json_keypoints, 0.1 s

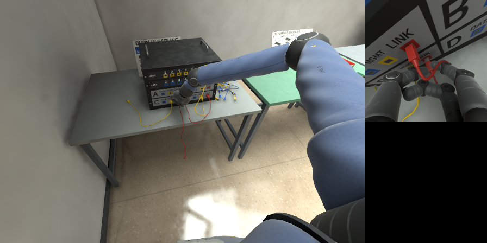R 972 -190 868, 62 10 -78, -39 -82 -41, 0, tips 0 -6 169, 15 20 176, -15 -25 119. Base. Head -14 46. Camera 135 -25 1566, 67 -16 -73, -24 -97 0
{"arm": {"points": [898.0, -201.2, 962.0, 975.9, -181.4, 872.3, 968.0, -197.8, 864.0], "thumb": [0.0, -5.5, 168.7], "index": [15.2, 19.6, 176.1], "middle": [-15.2, -25.1, 118.9]}, "base": [0.0, 0.0, 0.000], "head": [-0.240, 0.806]}

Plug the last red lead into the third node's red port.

{"arm": {"points": [900.4, -198.2, 961.7, 978.1, -181.5, 871.3, 970.2, -198.2, 863.6], "thumb": [0.0, 8.0, 160.0], "index": [15.2, -1.2, 168.4], "middle": [-15.2, -25.2, 118.7]}, "base": [0.1, 0.0, 0.000], "head": [-0.238, 0.806]}
